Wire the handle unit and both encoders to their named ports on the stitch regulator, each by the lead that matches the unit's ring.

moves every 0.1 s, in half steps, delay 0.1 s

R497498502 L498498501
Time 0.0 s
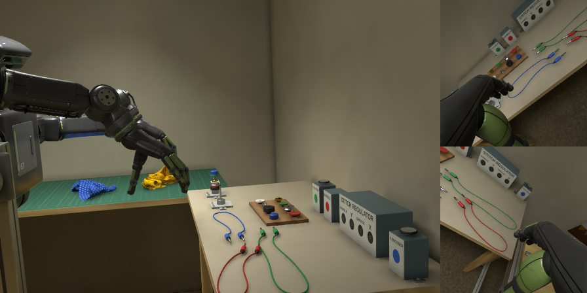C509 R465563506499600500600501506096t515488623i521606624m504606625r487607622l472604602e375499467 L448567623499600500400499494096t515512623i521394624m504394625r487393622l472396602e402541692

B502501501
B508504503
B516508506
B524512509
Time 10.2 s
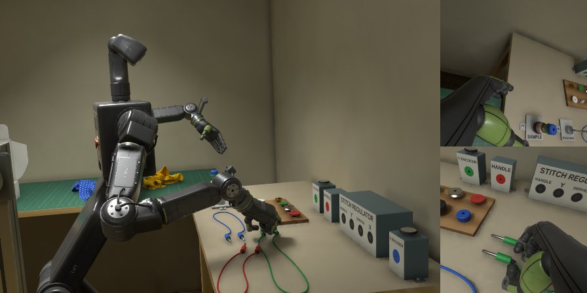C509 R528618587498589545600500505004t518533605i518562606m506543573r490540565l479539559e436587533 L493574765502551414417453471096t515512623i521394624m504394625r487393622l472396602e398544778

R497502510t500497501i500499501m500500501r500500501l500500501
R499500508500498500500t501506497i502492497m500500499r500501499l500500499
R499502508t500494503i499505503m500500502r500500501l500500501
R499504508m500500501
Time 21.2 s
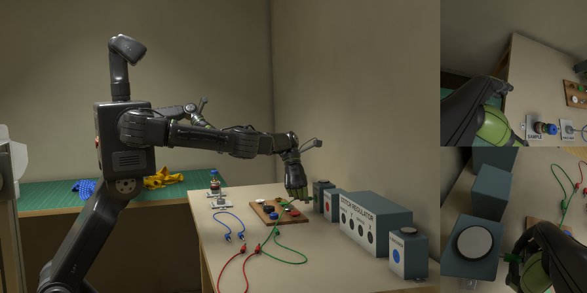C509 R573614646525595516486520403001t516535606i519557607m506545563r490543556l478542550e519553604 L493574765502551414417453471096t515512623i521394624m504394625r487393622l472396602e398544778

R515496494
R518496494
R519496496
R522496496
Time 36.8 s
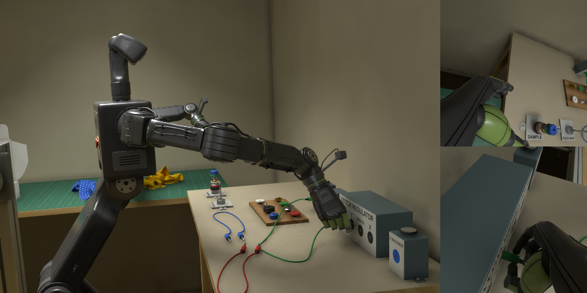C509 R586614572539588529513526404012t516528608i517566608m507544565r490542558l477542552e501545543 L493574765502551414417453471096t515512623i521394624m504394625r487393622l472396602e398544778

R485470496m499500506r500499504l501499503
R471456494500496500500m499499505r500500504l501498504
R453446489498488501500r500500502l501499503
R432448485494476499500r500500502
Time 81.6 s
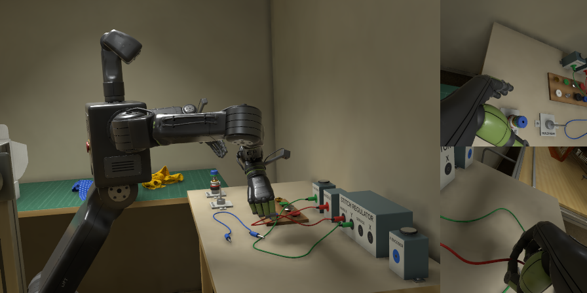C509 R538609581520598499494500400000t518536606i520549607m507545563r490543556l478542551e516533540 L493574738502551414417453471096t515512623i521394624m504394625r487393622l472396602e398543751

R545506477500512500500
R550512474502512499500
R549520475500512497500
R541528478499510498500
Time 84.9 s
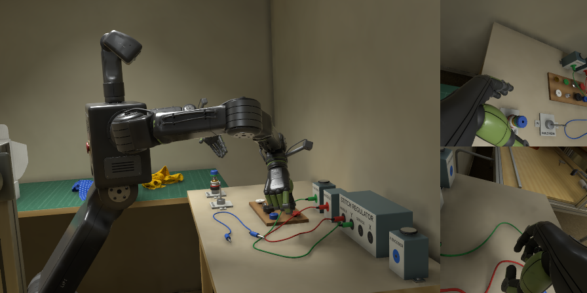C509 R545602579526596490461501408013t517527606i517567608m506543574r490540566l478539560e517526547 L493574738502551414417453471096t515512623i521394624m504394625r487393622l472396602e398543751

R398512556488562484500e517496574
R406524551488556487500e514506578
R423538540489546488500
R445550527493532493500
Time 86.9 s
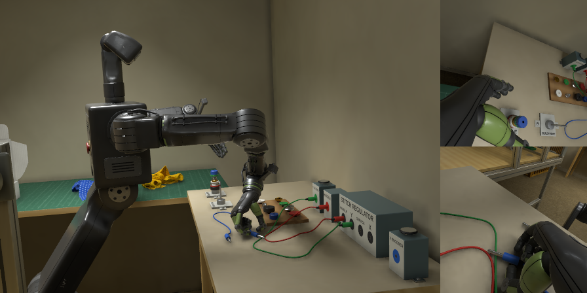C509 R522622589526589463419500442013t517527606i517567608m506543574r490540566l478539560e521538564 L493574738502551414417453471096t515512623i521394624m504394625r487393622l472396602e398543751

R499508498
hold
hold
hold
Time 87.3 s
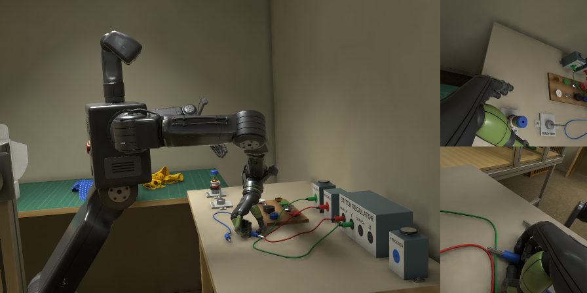C509 R522623589526589463419500442013t517527606i517567608m506543574r490540566l478539560e521539564 L493574738502551414417453471096t515512623i521394624m504394625r487393622l472396602e398543751

R499502498
R499506498i500499500
R499498498
hold
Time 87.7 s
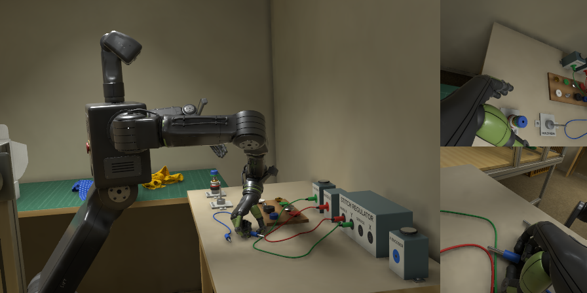C509 R522623589526589463419500442013t518527606i518567608m506543574r490540566l478539560e521539564 L493574738502551414417453471096t515512623i521394624m504394625r487393622l472396602e398543751

hold
hold
hold
hold
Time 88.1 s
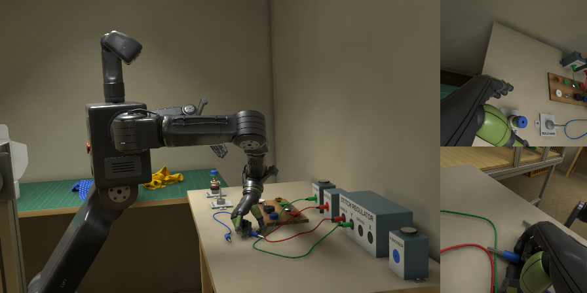C509 R522623589526589463419500442012t517527606i518566608m506543574r490540566l478539560e521539564 L493574738502551414417453471096t515512623i521394624m504394625r487393622l472396602e398543751

R498502497
hold
R500502497
Ri500501500
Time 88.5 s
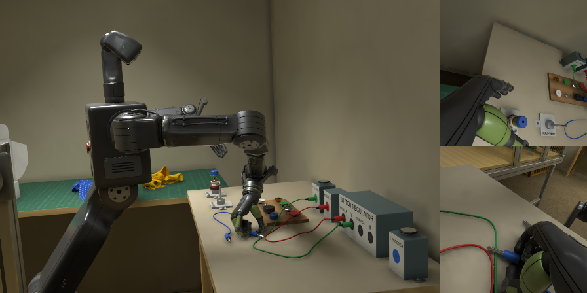C509 R522623589527589463419500442012t518527606i518566607m506543574r490540566l478539560e521539564 L493574738502551414417453471096t515512623i521394624m504394625r487393622l472396602e398543751

hold
Rm501501500
Rt500504501i500496501
hold
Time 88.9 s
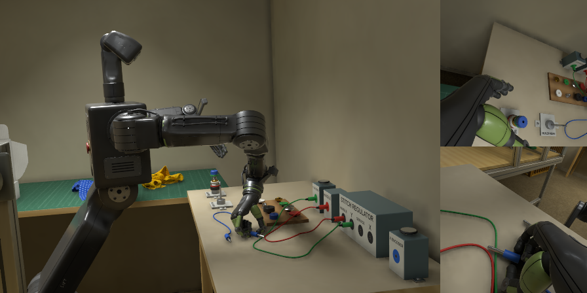C509 R522623589526589463419500442012t518528606i518566607m507544574r490540566l478539560e521539564 L493574738502551414417453471096t515512623i521394624m504394625r487393622l472396602e398543751

R498502497t500504500i500496500
Ri501495500
Rt499502500i500495500
hold
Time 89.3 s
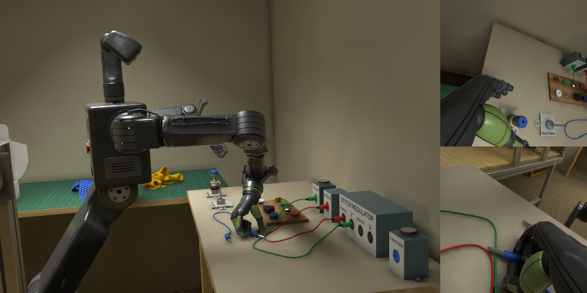C509 R522623589527589463419500442005t518532606i518560607m507544574r490540566l478539560e521539564 L493574738502551414417453471096t515512623i521394624m504394625r487393622l472396602e398543751

Rt499503500i500496500
Rt500502498i501497498m499499500
Rt502514492i503487492m499499497r500500498l501500498
Rt503523485i505479484r500500497
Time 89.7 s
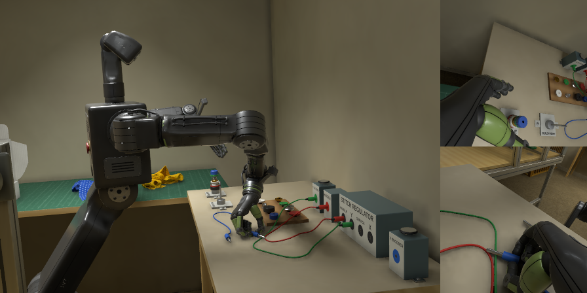C509 R522624589527589463419500442002t518534605i519558606m506543573r490540565l479539559e521539564 L493574738502551414417453471096t515512623i521394624m504394625r487393622l472396602e398543751

Rt503525484i504478484m500500497r500500497l501500497
Rt502521488i503479487m501500497r500500497
Rt502517491i503483491m500500497r500500497l501500497
Rt503520488i504481488m500500497r500500497
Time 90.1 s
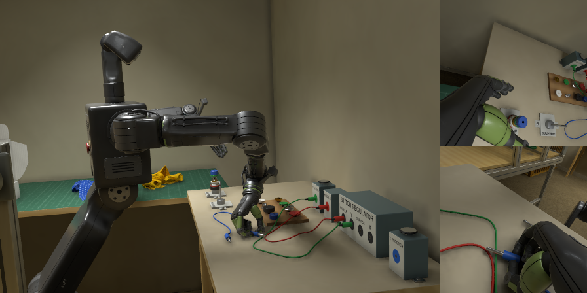C509 R522624589527589463419500442000t518535605i519557607m506543569r490540562l479539556e521539564 L493574738502551414417453471096t515512623i521394624m504394625r487393622l472396602e398543751

Rt503523485i504479485m500500497r500500497l500500498
Rt504526481i506476481m500500497r500501497l500500498
R500500497t504526482m500500497l500500498
R500496497m500500497r500501498l500501498
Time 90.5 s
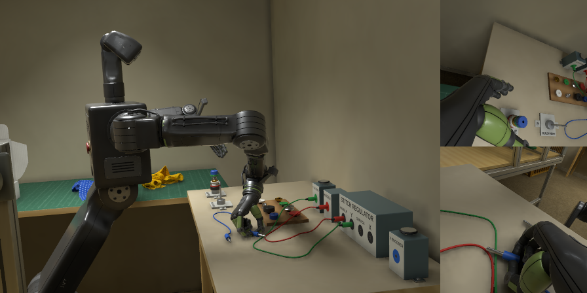C509 R522624589526589463419500442000t518536605i519557607m506543565r490541558l479539553e521539564 L493574738502551414417453471096t515512623i521394624m504394625r487393622l472396602e398543751

R500488497m500501498
R499478496t503523485i505478484m500501498r499501498l500501499
R503464493502498499500t502519488i504481487m500501498l500501498
R506450488502494499500t502515491i503484490m500501498r500501498
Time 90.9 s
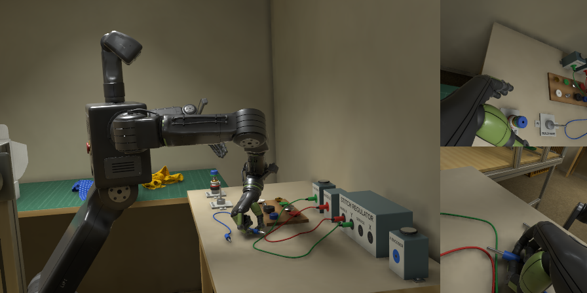C509 R523619588527589464419501441000t518536606i519557607m506544563r490542556l478541551e521536562 L493574738502551414417453471096t515512623i521394624m504394625r487393622l472396602e398543751

R516440478502488499500t502511494i503488493
R524438468503482498500r500502499l500501500
R536448454505476496500
R548460443508470497500
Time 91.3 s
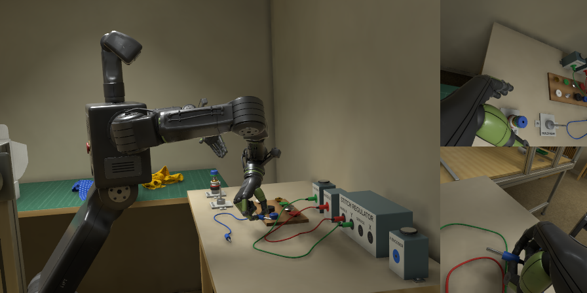C509 R529607582533590470428504431001t518535606i518557607m506545561r490543555l478542550e519527553 L493574738502551414417453471096t515512623i521394624m504394625r487393622l472396602e398543751

R560476432509462496500
R567488425509458496500t502514492i503487492m500500501r500500501
R569496421510454497500
R572502419512452499500t502517491i504484490e456504408
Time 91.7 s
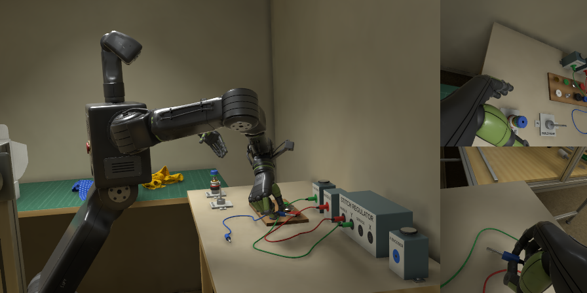C509 R544604567541591489453511413001t518535606i519557607m506545562r490543556l478542550e512523535 L493574738502551414417453471096t515512623i521394624m504394625r487393622l472396602e398543751

R575506416512452499500t502519489i504482488e448522404
R575506416512452499500t503522486i505480485e441542404
R575506416513452501500t503524484i505478483e440542417
R575508419511454502500t504526481i506476480
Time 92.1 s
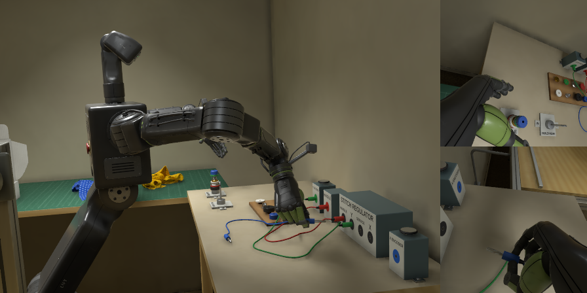C509 R561605551540591513486520403001t518535606i519557607m506545562r490543556l478542551e500530515 L493574738502551414417453471096t515512623i521394624m504394625r487393622l472396602e398543751

R569516435508462501500i506476481
R561524454507472500500t504526482
R546530475504484499500
R533532491502492499500
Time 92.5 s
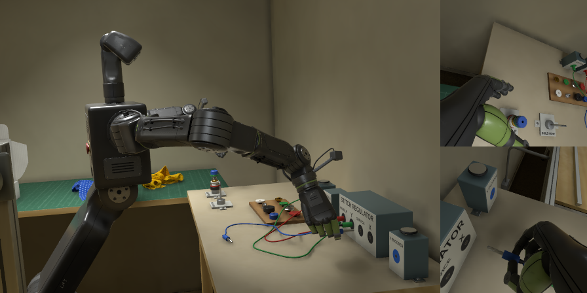C509 R574610540534590526508525404001t518536605i519557607m506545562r490543556l478542551e497533512 L493574738502551414417453471096t515512623i521394624m504394625r487393622l472396602e398543751

R520526500
R511516502
Rt503523485i505478483
R500500500t502519489i504481487m500501498r499501498l500500499
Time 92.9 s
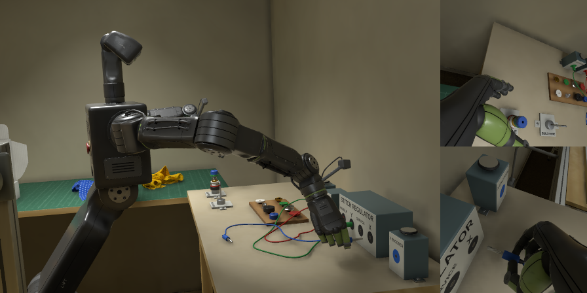C509 R577615541534590527509525404001t518536605i519557607m506545562r490543556l478542551e500534514 L493574738502551414417453471096t515512623i521394624m504394625r487393622l472396602e398543751

Rt502515492i504484490l500501499
Rt501511494i502488493m500500499
Rm500499501r500500501
Rl501499501
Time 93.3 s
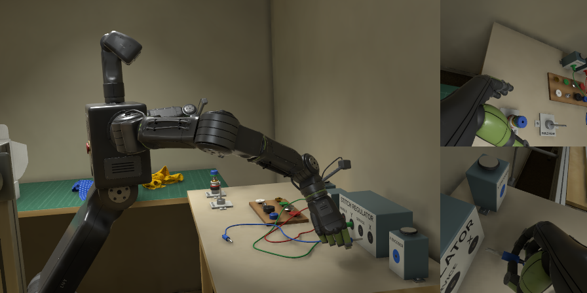C509 R577615541534590527509525404002t518535606i521557608m506546561r489544554l477543550e500534514 L493574738502551414417453471096t515512623i521394624m504394625r487393622l472396602e398543751

hold
hold
hold
Rt504512493i497488492m500500501r500499500
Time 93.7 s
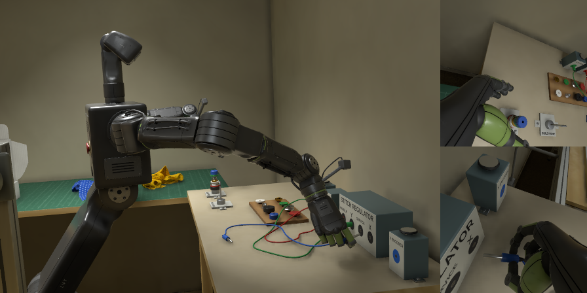C509 R577615541534590527509525404001t516535606i524556607m506545562r490544556l478542550e500534514 L493574738502551414417453471096t515512623i521394624m504394625r487393622l472396602e398543751

Rt504511494i497489493
Rt504508496i497491495
Rt504506497i496494496
Rt503504498i496495497
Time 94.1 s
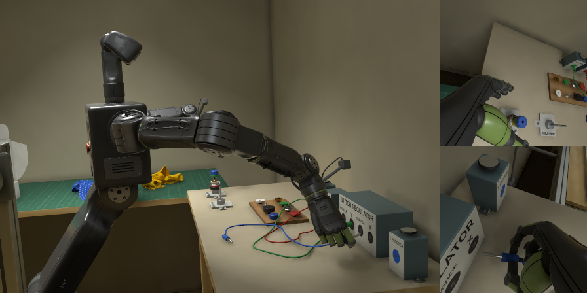C509 R577615541534590527509525404002t518534606i522557607m506545563r490543556l478542550e500534514 L493574738502551414417453471096t515512623i521394624m504394625r487393622l472396602e398543751

Rt502503498i499497498
Rt500503499i500497499
Rt499502499i500498499m500500501r500500501l501499501
Rm500499502r500499502l501499502
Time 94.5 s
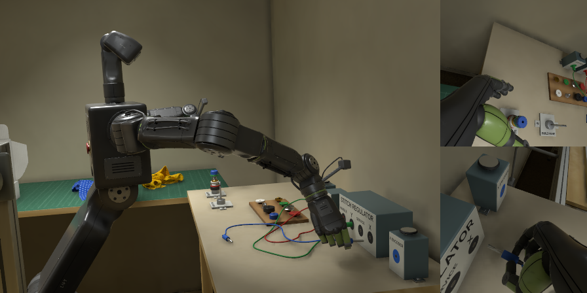C509 R577615541534590527509525404003t519533607i518558608m506545563r490543556l478542551e500534514 L493574738502551414417453471096t515512623i521394624m504394625r487393622l472396602e398543751

Rm500499503r500499503l501499502
Rm500499503l500499502
Rt500506497i501494497m500500503r500500502l500500502
Rt501510495i502491495m500500501r500500501l500500501
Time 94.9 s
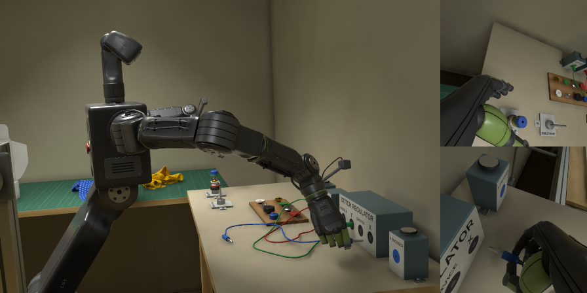C509 R577615541534590527509525404002t519533607i518558608m506544566r490542559l478540553e500534514 L493574738502551414417453471096t515512623i521394624m504394625r487393622l472396602e398543751

Rt501511494i502490494m500501498r500501498l500501499
Rt501511494i502490495
Rm500501497l500501498
Rr500500498
